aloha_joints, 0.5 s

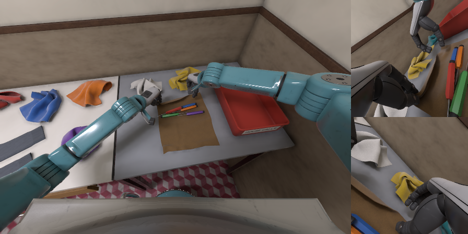R joints 81 24 -96 78 43 -46 56, 617 -83 53, 5 2 -100, 95 31 6, 37, tips 15 21 124, 21 73 125, 4 74 125. L joints 33 27 -46 101 8 -45 32, 559 84 46, 35 -15 -92, -84 38 -39, 0, tips 16 -39 125, 23 -53 126, 4 -49 126. Torso joints 293. Base. Head 0 57. Camera 143 0 555, 54 0 -84, 0 -100 0
[0.568, 0.463, -0.799, 1.760, 0.147, -0.778, 0.556, 0.00, 0.016, -0.039, 0.125, 0.023, -0.053, 0.126, 0.004, -0.049, 0.126, 1.408, 0.427, -1.677, 1.364, 0.753, -0.798, 0.979, 0.38, 0.015, 0.021, 0.124, 0.021, 0.073, 0.125, 0.004, 0.074, 0.125, 0.293, 0.000, 0.000, 0.000, -0.001, 1.000]

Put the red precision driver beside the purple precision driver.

[0.685, 0.515, -0.904, 1.634, 0.396, -0.655, 0.406, 0.00, 0.016, -0.055, 0.120, 0.020, -0.040, 0.121, 0.005, -0.044, 0.124, 1.413, 0.395, -1.670, 1.535, 0.700, -0.990, 1.085, 0.29, 0.015, 0.027, 0.124, 0.021, 0.068, 0.125, 0.004, 0.070, 0.125, 0.293, 0.000, 0.000, 0.000, 0.000, 0.999]
